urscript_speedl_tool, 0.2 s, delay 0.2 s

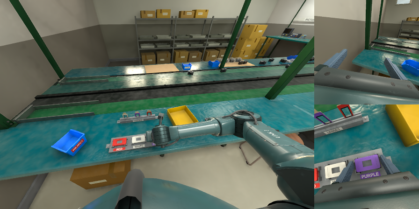R -3 502 332, -8 84 54, 99 1 14, 78. L -673 293 -68, -51 9 86, 85 19 49, 110. Base. Head -10 40. Camera 533, 0 64 77, 100 0 0

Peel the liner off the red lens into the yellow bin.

speedl(in_tool([0.078, -0.010, -0.061, 0.27, 0.03, -0.50]), a=5) # right
rq_move(75) # right
speedl(in_tool([0.000, 0.000, 0.000, 0.00, 0.00, 0.00]), a=5) # left
rq_move(0) # left
set_base([0.000, 0.000, 0.00])
set_head([0.00, 0.00])
